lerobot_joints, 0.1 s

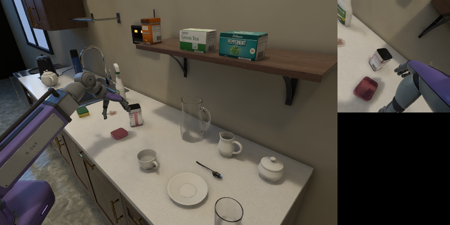R joints -63 113 45 -13 -79 19, 343 515 159, 1 -1 -100, 74 67 0, 93, tips 15 -10 122, 21 103 119, 4 105 123, -13 105 119, -28 102 98. Torso joints 561. Camera 657 -359 619, -5 88 -47, 100 3 -5
{"j1.pos": -62.9, "j2.pos": 113.5, "j3.pos": 44.8, "j4.pos": -12.9, "j5.pos": -78.6, "j6.pos": 19.1, "grip.pos": 100, "thumb_x.pos": 14.9, "thumb_y.pos": -9.7, "thumb_z.pos": 122.0, "index_x.pos": 21.3, "index_y.pos": 103.4, "index_z.pos": 119.1, "middle_x.pos": 4.0, "middle_y.pos": 105.1, "middle_z.pos": 122.9, "ring_x.pos": -12.5, "ring_y.pos": 105.4, "ring_z.pos": 119.5, "little_x.pos": -28.3, "little_y.pos": 101.5, "little_z.pos": 98.4, "t1.pos": 560.8}

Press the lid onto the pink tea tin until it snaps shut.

{"j1.pos": -65.0, "j2.pos": 112.3, "j3.pos": 51.3, "j4.pos": -12.7, "j5.pos": -77.5, "j6.pos": 19.7, "grip.pos": 100, "thumb_x.pos": 14.8, "thumb_y.pos": -9.7, "thumb_z.pos": 122.0, "index_x.pos": 21.3, "index_y.pos": 103.4, "index_z.pos": 119.1, "middle_x.pos": 3.9, "middle_y.pos": 105.1, "middle_z.pos": 122.9, "ring_x.pos": -12.6, "ring_y.pos": 105.3, "ring_z.pos": 119.5, "little_x.pos": -28.4, "little_y.pos": 101.5, "little_z.pos": 98.4, "t1.pos": 560.8}
